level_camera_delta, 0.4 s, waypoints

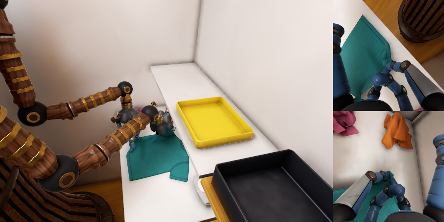R 28 730 829, 32 76 56, 87 0 -50, 2, tips 0 -10 179, 140 0 161, 0 11 179, 26 0 113. L -179 755 754, 10 92 -38, -97 0 -26, 0, tips 0 5 175, 139 0 161, -6 -14 181, 26 0 113. Camera 1615, 2 59 81, 100 -3 0

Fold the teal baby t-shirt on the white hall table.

R512493466500500500498t500506496i500500500m500494497r500500501 L504495479512500504500t500498499i500500499m501504497r500500500
